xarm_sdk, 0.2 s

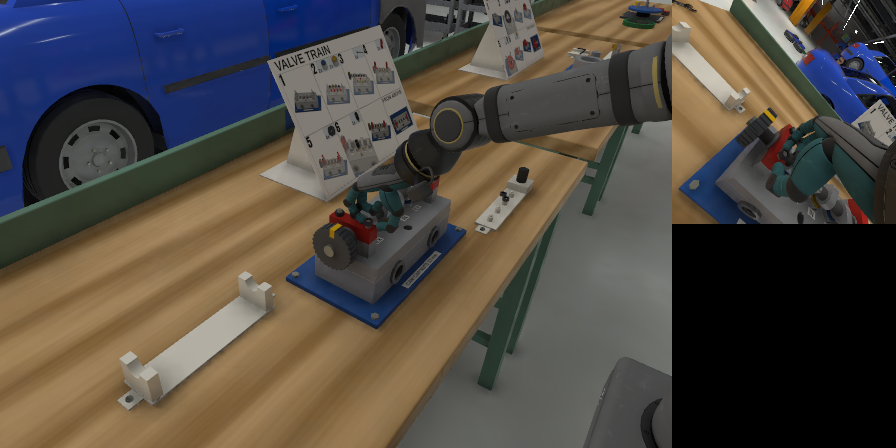R 534 3 979, 0 0 -100, 100 0 0, 9, tips 14 24 90, 15 56 92, 6 36 63. Base. Camera 228 527 1388, 48 -68 -56, -80 -59 3
arm.set_servo_cartesian([533.9, 3.1, 979.3, 180.0, -0.1, 90.1])
arm.set_gripper_position(99)
arm.move_thumb(14.2, 24.2, 90.5)
arm.move_index(14.8, 56.1, 92.4)
arm.move_middle(5.6, 36.3, 62.5)
base.move(0.0, 0.0, 0.0)

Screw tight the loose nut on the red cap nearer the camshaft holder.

arm.set_servo_cartesian([545.2, -8.9, 979.2, 180.1, -0.1, 90.0])
arm.set_gripper_position(83)
arm.move_thumb(14.3, 24.3, 90.5)
arm.move_index(14.3, 53.6, 91.7)
arm.move_middle(5.6, 36.4, 61.8)
base.move(0.0, -0.1, 0.0)
